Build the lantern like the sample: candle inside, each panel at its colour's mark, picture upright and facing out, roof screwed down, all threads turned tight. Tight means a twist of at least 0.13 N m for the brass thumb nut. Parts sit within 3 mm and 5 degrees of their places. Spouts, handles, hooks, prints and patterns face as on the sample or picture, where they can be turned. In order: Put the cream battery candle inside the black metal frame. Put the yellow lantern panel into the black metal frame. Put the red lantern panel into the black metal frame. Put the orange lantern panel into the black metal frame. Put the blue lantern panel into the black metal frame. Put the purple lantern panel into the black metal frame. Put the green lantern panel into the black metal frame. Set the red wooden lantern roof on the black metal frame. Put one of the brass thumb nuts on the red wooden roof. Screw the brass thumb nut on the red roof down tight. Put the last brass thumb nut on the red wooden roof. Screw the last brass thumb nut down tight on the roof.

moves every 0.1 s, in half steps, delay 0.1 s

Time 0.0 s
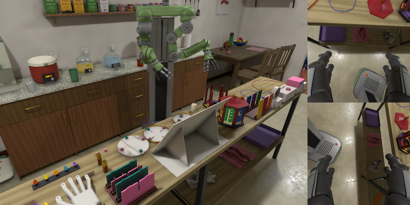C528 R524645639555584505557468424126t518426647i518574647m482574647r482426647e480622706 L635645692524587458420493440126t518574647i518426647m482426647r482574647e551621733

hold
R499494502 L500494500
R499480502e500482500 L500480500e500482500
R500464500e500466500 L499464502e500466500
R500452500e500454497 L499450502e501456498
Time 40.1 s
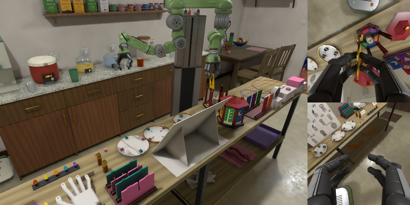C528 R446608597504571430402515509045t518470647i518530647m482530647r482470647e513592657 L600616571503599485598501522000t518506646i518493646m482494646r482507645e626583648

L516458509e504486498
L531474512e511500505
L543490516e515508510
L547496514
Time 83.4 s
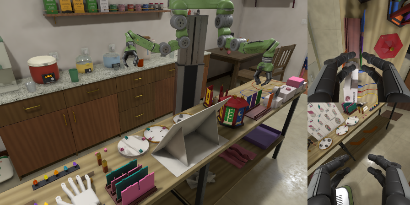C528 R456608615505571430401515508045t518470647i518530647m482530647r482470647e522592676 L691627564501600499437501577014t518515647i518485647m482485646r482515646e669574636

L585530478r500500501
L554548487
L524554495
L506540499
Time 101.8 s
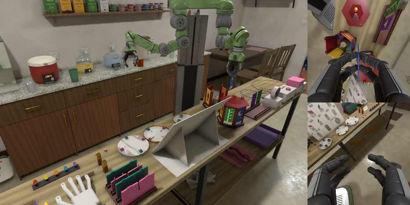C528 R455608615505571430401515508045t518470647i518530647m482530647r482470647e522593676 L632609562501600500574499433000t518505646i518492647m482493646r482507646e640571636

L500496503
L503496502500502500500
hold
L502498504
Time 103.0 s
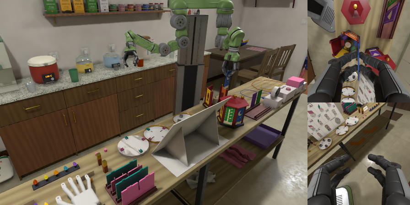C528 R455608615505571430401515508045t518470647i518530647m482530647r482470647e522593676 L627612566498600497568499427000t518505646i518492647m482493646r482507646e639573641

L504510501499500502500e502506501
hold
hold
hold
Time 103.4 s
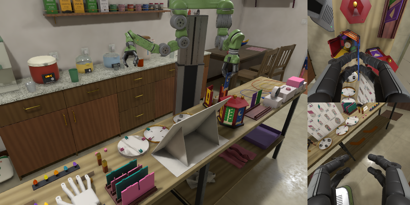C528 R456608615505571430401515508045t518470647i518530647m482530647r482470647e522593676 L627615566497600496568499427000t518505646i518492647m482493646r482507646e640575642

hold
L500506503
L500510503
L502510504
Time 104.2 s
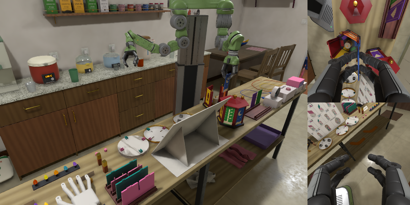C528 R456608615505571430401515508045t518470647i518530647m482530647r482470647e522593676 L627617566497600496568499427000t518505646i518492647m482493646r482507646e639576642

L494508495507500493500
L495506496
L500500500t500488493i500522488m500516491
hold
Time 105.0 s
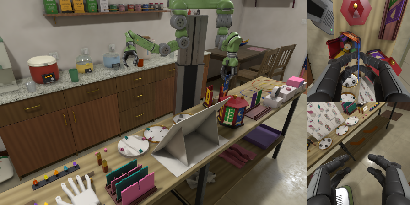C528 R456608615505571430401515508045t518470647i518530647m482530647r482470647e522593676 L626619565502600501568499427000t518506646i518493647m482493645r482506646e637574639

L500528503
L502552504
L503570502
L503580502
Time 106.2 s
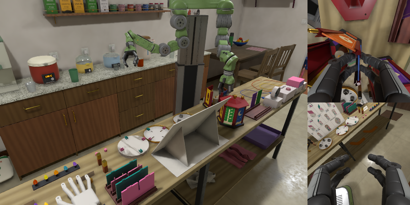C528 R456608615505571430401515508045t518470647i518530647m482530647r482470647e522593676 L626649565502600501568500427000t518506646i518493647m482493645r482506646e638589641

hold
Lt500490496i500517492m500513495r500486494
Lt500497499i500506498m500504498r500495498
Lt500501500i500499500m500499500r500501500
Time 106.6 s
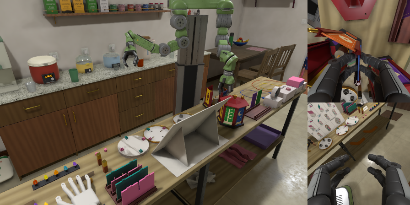C528 R455608615505571430401515508045t518470647i518530647m482530647r482470647e522593676 L625649565502600501568499427000t518506646i518493647m482493646r482506646e638589641

Lt500501500i500499500r500501500
Lt500502500i500499500m500499500r500502500
Lt500502500i500498500m500498500r500502500
Lt500506500i500494500m500494500r500506500
Li500494499m500494500
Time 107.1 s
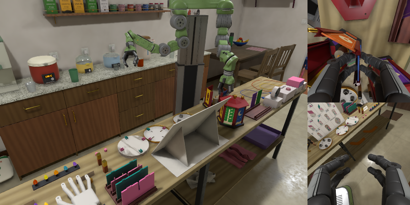C528 R456608615505571430401515508045t518470647i518530647m482530647r482470647e522593676 L626649565502600501568500427004t518509647i518489647m482490646r482509646e638589641

Lt500504500m500496500r500505500
Lt500502500i500499500m500499501
hold
hold
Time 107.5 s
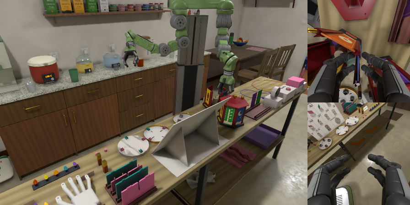C528 R456608615505571430401515508045t518470647i518530647m482530647r482470647e522593676 L626649565502600501568499427014t518514647i518485647m482485646r482515646e638589641

L500484503
L502466504
L503436502
L506416502
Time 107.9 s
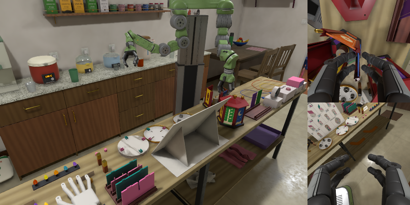C528 R456608615505571430401515508045t518470647i518530647m482530647r482470647e522593676 L626645565502600501568499427014t518515647i518485647m482485647r482515646e638588641

L523412502
L546428504500502500500
L579456500
L606480500498504499500
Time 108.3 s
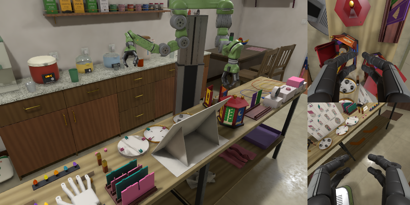C528 R455608615505571430401515508045t518470647i518530647m482530647r482470647e522593676 L632628565502600500567499426014t518515647i518485647m482485647r482515646e640581640

L620494501498504499500
L623498500498504499500
Re498498499 L622498499498504499500e550510492
L619502499497504498500
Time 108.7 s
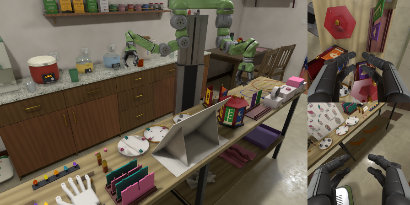C528 R456608615505571430401515508045t518470647i518530647m482530647r482470647e522593676 L660627564502600499565498424014t518515647i518485647m482485647r482515646e653582640

L604516499497504498500
L584532499498504499500
L552548503
L525554503
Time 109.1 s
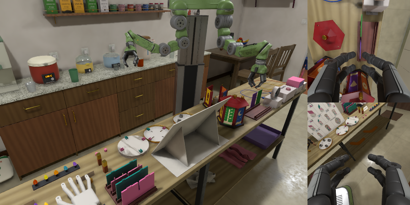C528 R456608615505571430401515508045t518470647i518530647m482530647r482470647e522593676 L678633564502600498563497422014t518515647i518485647m482485647r482515646e660585639

L508538503
L502516501
L500504503
L500502503498500499500
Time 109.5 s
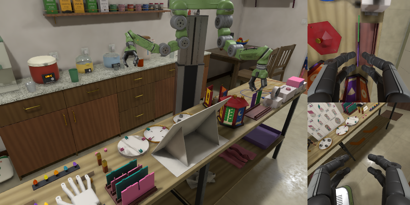C528 R456608615505571430401515508045t518470647i518530647m482530647r482470647e522593676 L679639564502600498563497422014t518515647i518485647m482485647r482515646e661588640

hold
L500498503
L500500503
L500510503
L500524503
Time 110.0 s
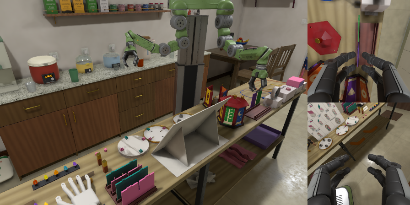C528 R456608615505571430401515508045t518470647i518530647m482530647r482470647e522593676 L679639564503600497563496422014t518515647i518485647m482485647r482515646e660588640

L500540503
L499550502
L500546503
L502534501
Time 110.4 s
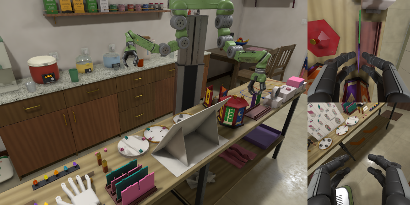C528 R456608615505571430401515508045t518470647i518530647m482530647r482470647e522593676 L678647564503600497563496422014t518515647i518485647m482485647r482515646e660591640

L502516501
L500504503
hold
hold
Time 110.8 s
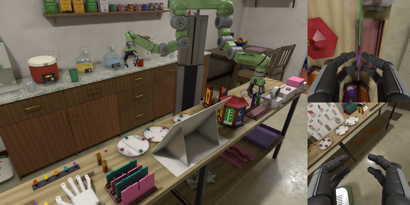C528 R456608615505571430401515508045t518470647i518530647m482530647r482470647e522593676 L678651563503600497563496422014t518515647i518485647m482485647r482515646e660593641

Lt500497500i500503500m500503500r500498500
Lt500495500i500505500m500506500r500496500
Lt500495500i500506500r500496500
Lt500495500i500506500m500506500r500495500
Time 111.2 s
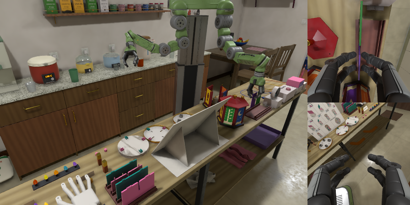C528 R456608615505571430401515508045t518470647i518530647m482530647r482470647e522593676 L678651564503600497563496422009t518512647i518487647m482487647r482513646e660593641

Lt500495500i500506500m500506500r500495500
Lt500495500i500505500r500495500
Lt500500499i500501499m500501499r500495500
Lt500494497i500509496m500509496r500493497
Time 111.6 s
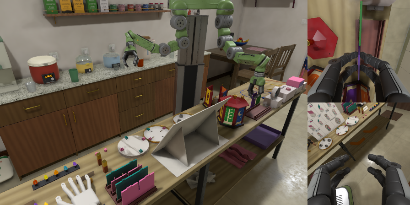C528 R456608615505571430401515508045t518470647i518530647m482530647r482470647e522593676 L678651564503600497563496422000t518508648i518492648m482492648r482509647e660593641

Lt500489495i500516492m500517492r500487493
Lt500485492i500522488m500522488r500482489
L502496501t500486493i500521489
L502482501
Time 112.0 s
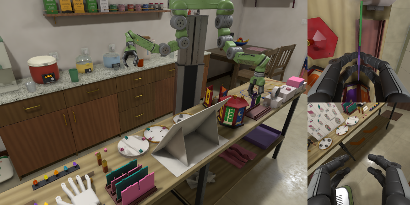C528 R456608615505571430401515508045t518470647i518530647m482530647r482470647e522593676 L678652564503600497563496422000t518507647i518493647m482494647r482507646e660593641

L500462503r500482491
L500430503m500520490
L500402503
L500384503
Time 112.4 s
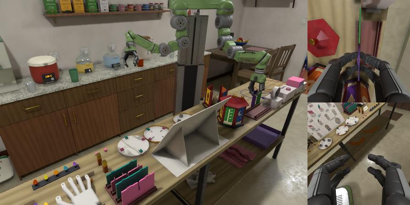C528 R456608615505571430401515508045t518470647i518530647m482530647r482470647e522593676 L678644564503600497563496422000t518507646i518493647m482494646r482507646e660590641

L495380506500504500500
L476394512502514501500
L450418518502526501500
Re500502500 L420448526504542501500e464462519
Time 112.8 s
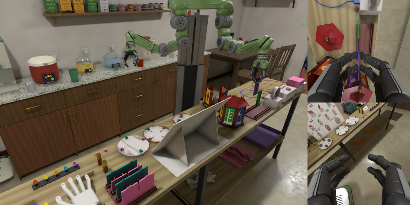C528 R456608615505571430401515508045t518470647i518530647m482530647r482470647e522593676 L676621564503600496560495420000t518507646i518493647m482494647r482507646e659580639

L392470533504556501500
L379480538504562501500
L376486539504564501500
L379484538504564501500
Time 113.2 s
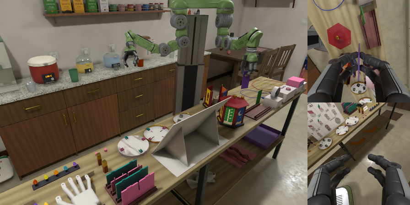C528 R456608615505571430401515508045t518470647i518530647m482530647r482470647e522593676 L656612570502600497527497404000t518507646i518493647m482494647r482507646e651575645

L385486536503562502500
L403488531503552502500
L428492525502538501500
L457494516502524501500
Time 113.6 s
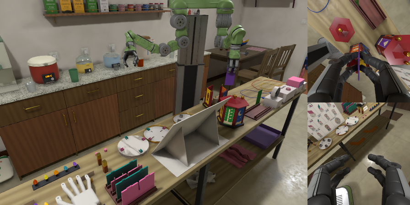C528 R455608615505571430401515508045t518470647i518530647m482530647r482470647e522593676 L632609577501600498485498401000t518507646i518493647m482494647r482507646e641574650

L479496509502512501500
hold
hold
hold
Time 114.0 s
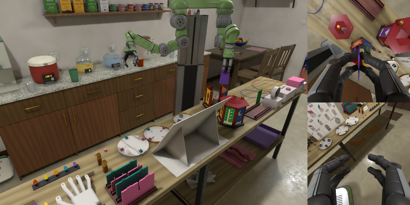C528 R456608615505571430401515508045t518470647i518530647m482530647r482470647e522593676 L625609579501600499474499403000t518507646i518493647m482494647r482507646e639573651

L493500513500502500500
L485500528
L472502546501504496500
L466502557500506493500
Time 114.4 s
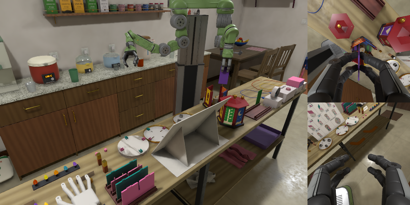C528 R456608615505571430401515508045t518470647i518530647m482530647r482470647e522593676 L624609581501600499473499404000t518507646i518493647m482494647r482507646e638574653

L466508554500506493500
L471514543500504493500
L484514525
L496508509501502498500
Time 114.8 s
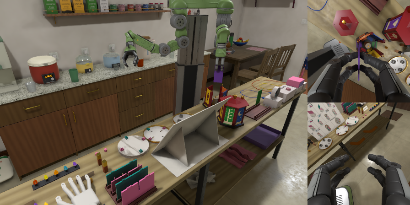C528 R455608616505571430401515508045t518470647i518530647m482530647r482470647e522593676 L616611592507600498469501405000t518507646i518493647m482494647r482507646e635576662

L502504501
hold
hold
hold
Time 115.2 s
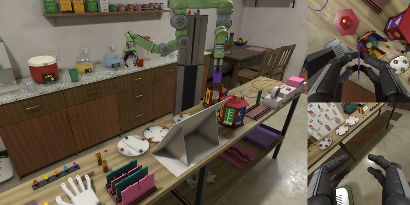C528 R456608615505571430401515508045t518470647i518530647m482530647r482470647e522593676 L616612592507600499469501405000t518507646i518493647m482494647r482507646e635576662

L506500502501496498500
L510502500500494497500
L508506499
L504512501
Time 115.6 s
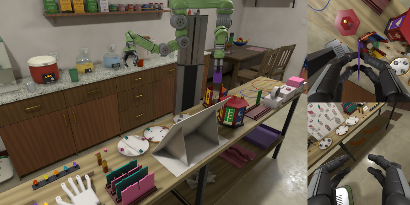C528 R455608615505571430401515508045t518470647i518530647m482530647r482470647e522593676 L617612592508600499471502404000t518507646i518493647m482494647r482507646e635576661

L503516502
L502516504
L502512504
L500508503
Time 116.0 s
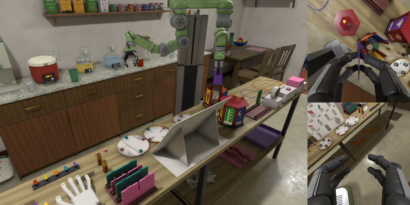C528 R456608615505571430401515508045t518470647i518530647m482530647r482470647e522593676 L617615592508600499471502404000t518507646i518493647m482494647r482507646e636578661

L499504502
L499504502
L503504502500500503500
L509504501501500508500
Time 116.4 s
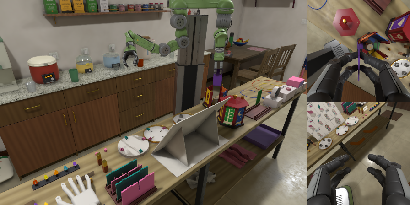C528 R455608615505571430401515508045t518470647i518530647m482530647r482470647e522593676 L617617592508600499471502404000t518507646i518493647m482494647r482507646e635580661

L512506501503500510500
L513508499503500510500
hold
hold
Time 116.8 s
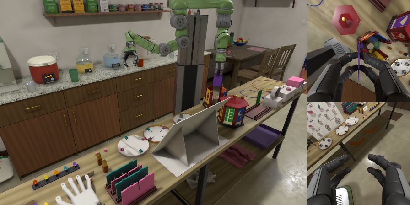C528 R456608615505571430401515508045t518470647i518530647m482530647r482470647e522593676 L618618592502600501471502404000t518507646i518493647m482494647r482507646e637580661

hold
L502512504
L503530502e501514506
L503554502e503518510
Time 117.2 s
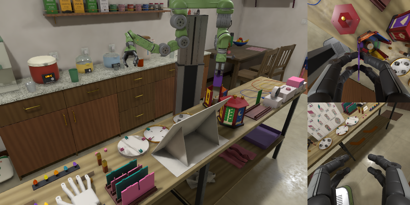C528 R455608615505571430401515508045t518470647i518530647m482530647r482470647e522593676 L618619591502600501471501404000t518507646i518493647m482494647r482507646e637581661

Re500498500 L503568502e505530511
L503580502
L503580502
L500576503
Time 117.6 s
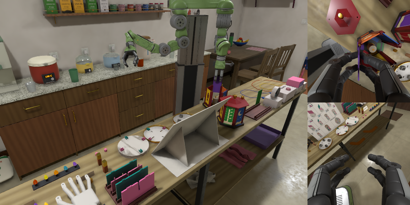C528 R456608615505571430401515508045t518470647i518530647m482530647r482470647e522593676 L619633591502600501471502404000t518507646i518493647m482494647r482507646e638587663

L500568503
L502550504
L503530502
L503512502
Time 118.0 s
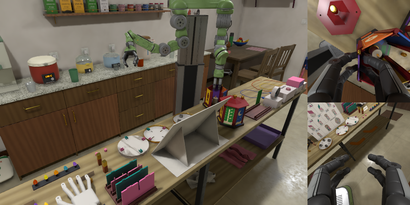C528 R455608615505571430401515508045t518470647i518530647m482530647r482470647e522593676 L619648591502600501471502404000t518507646i518493647m482494647r482507646e638595664

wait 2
Lt500493497i500511495m500510496r500490496
Lt500499500i500501500m500501500r500499500
Lt500501500i500499500m500499500r500501500
L500500503t500501500i500499500m500499500r500501500
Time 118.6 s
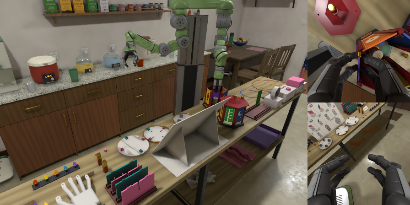C528 R456608615505571430401515508045t518470647i518530647m482530647r482470647e522593676 L619649591502600501471501404001t518509647i518492647m482492647r482509647e639595665

Lt500502499i500498499m500498499r500502499
Lt500502499i500497499m500497499r500502499
Lt500506500i500493500m500493500r500507500
Li500494500
Li500496500r500503500
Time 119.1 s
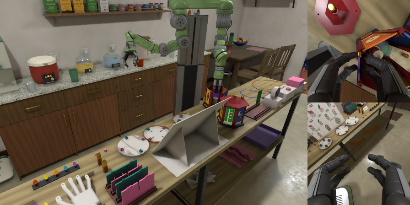C528 R456608615505571430401515508045t518470647i518530647m482530647r482470647e522593676 L619649591502600501471502404010t518513646i518487647m482488647r482514646e638596665

Lt500501500r500500501
Lr500499500
hold
hold
L503486502
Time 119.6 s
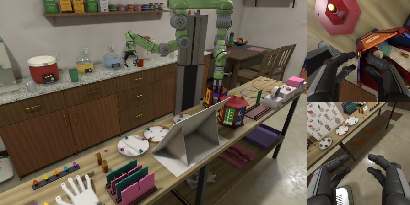C528 R456608615505571430401515508045t518470647i518530647m482530647r482470647e522593676 L619649591502600501471501404014t518515647i518485646m482485647r482515646e638596665

L503466502
L503438502
L504416501
L519414494500494500500
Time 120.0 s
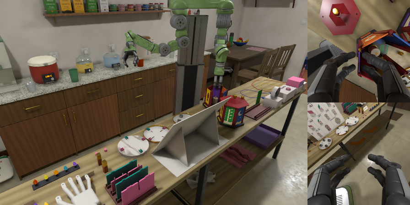C528 R456608615505571430401515508045t518470647i518530647m482530647r482470647e522593676 L619640591502600501471501404014t518515647i518485646m482485647r482515646e638593664

L541426485500484500500
L572454473500472500500
L596480463498464499500
L609494458497458500500
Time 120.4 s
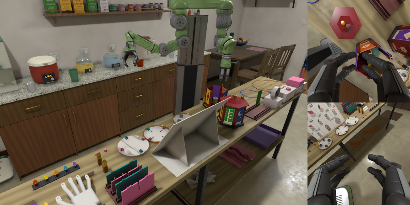C528 R455608615505571430401515508045t518470647i518530647m482530647r482470647e522593676 L629627587502600501485501401014t518515647i518485646m482485647r482515646e640584661

L614498459496456499500
L617498464496456499500
L616498473497456498500
L620498481497456498500
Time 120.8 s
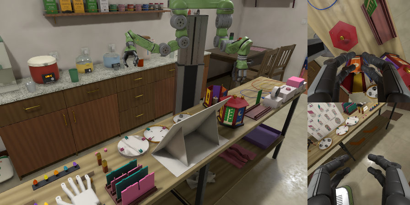C528 R456608615505571430401515508045t518470647i518530647m482530647r482470647e522593676 L653627578501600499517499401014t518515647i518485646m482485647r482515646e648582655

L621498489496456499500
L621498496496456499500
L619502502496458499500
L604516506497464498500
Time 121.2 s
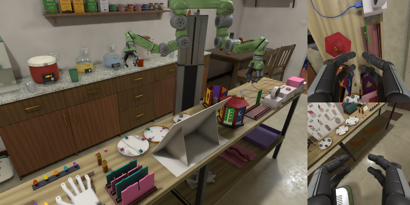C528 R456608615505571430401515508045t518470647i518530647m482530647r482470647e522593676 L678627576502600498547497412014t518515647i518485646m482485647r482515646e658580651

L583532505498470499500
L551548505498482499500
L525552503498492499500
L506540502498498499500
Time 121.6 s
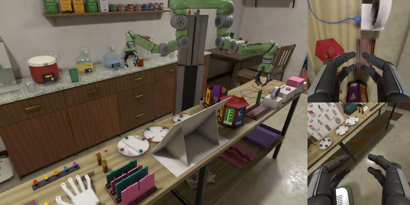C528 R456608615505571430401515508045t518470647i518530647m482530647r482470647e522593676 L694635576502600498562497422014t518515647i518485646m482485647r482515646e665582649

L502518501
hold
hold
hold
